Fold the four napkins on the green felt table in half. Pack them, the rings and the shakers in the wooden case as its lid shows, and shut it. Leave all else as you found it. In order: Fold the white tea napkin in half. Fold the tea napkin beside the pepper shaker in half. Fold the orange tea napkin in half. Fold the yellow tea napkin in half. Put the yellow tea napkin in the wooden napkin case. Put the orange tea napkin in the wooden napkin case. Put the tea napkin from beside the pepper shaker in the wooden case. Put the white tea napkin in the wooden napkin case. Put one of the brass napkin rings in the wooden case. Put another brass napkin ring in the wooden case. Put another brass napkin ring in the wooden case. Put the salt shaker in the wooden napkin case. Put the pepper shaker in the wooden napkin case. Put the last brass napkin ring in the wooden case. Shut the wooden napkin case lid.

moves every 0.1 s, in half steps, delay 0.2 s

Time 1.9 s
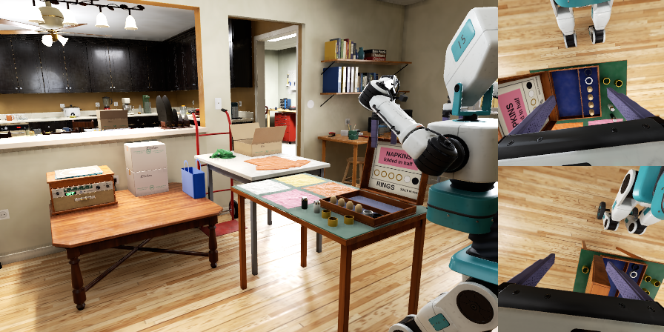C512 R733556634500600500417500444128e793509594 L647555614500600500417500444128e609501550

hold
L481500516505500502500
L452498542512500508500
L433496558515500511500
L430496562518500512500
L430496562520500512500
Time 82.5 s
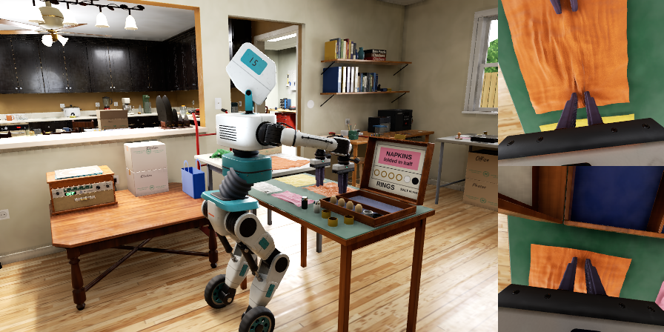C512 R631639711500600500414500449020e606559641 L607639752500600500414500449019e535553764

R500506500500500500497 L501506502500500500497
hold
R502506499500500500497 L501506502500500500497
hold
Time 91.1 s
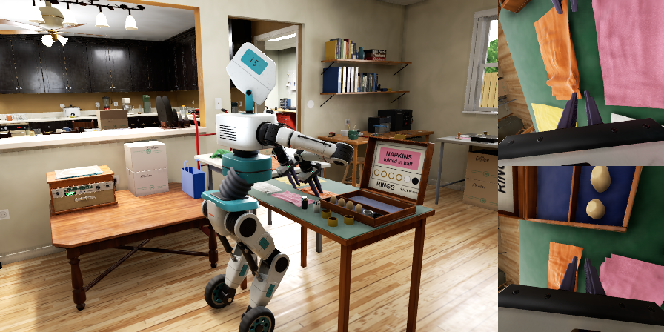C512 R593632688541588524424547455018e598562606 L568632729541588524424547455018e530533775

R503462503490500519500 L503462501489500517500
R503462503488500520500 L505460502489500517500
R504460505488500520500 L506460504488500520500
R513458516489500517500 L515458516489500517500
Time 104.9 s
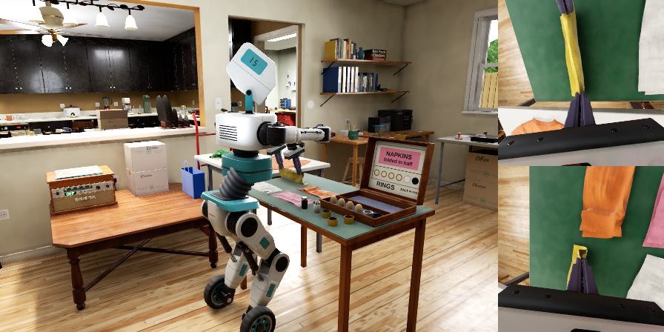C512 R576621760528595517419532452002e593550684 L552621801528594517419533452002e465537814

R477520485505500490500 L475520486505500492500
R478520487505500490500 L479522489506500489500
R478522487506500489500 L479522489506500489500
R480522486506500489500 L479520489506500489500
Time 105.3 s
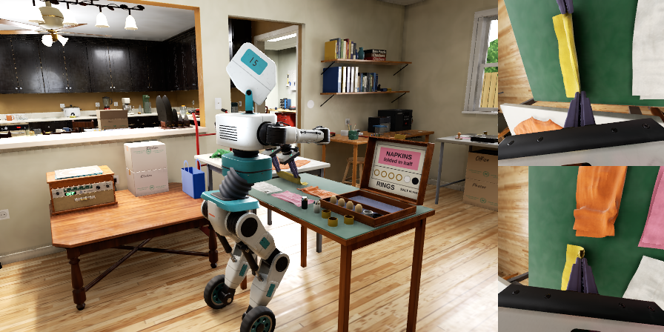C512 R571625757535591521422541453002e593552684 L547625798536591521421541454002e458540814

R480522486505500490500 L479520489506498489500
R480520486505500490500 L478522487506498489500
R480520486506500489500e483510517 L479522489507500491500
R480522486506500489500 L479522489507500491500
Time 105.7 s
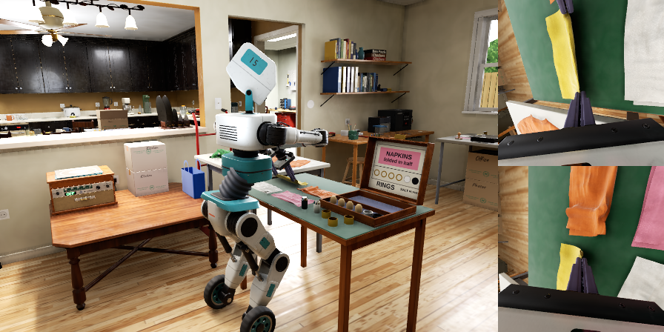C512 R566630755543587525425550455002e590556686 L542630795543587525426550456002e453544814

R479524489506500489500 L478524487506500489500
R480522488505502490500 L480522488506500489500
R486512492 L487512494e483518496
Le490514495
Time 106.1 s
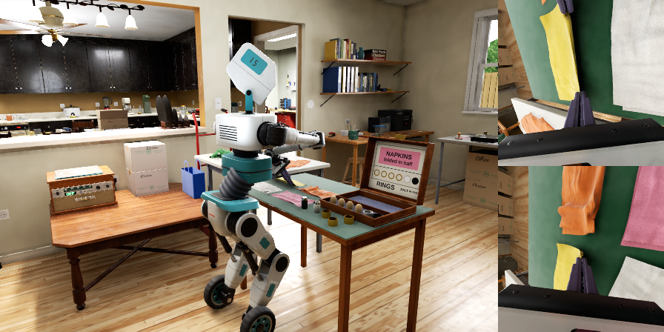C512 R562635752550581530430558458002e587559690 L538635793550581530430558458002e448549813

R502500499500500500500 L500500500
R502500499
hold
R500500500500500500516 L500500500500500500516
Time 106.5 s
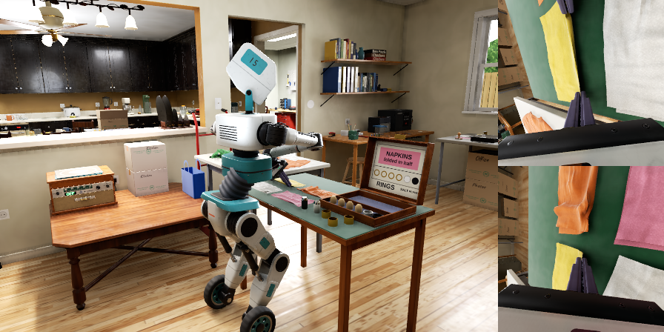C512 R560637751552580530431560459002e585560691 L536637792552580531431560459002e446552812

hold
R500498500 L498498501
R499498498
R499498498 L500496500
R500498500
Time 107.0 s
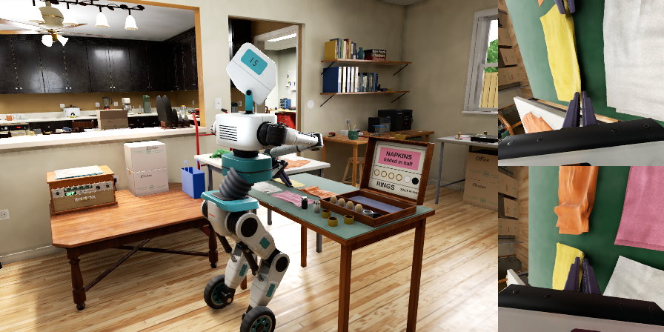C512 R560636751552580531431560459017e585560691 L536636792552580531431560459016e446552812

R496496500499500503500 L497496497499500503500
R490492495496500506500 L489494494496500506500
R486490492495500508500 L486490492495500508500
R484490491494500511500 L486490491494500511500
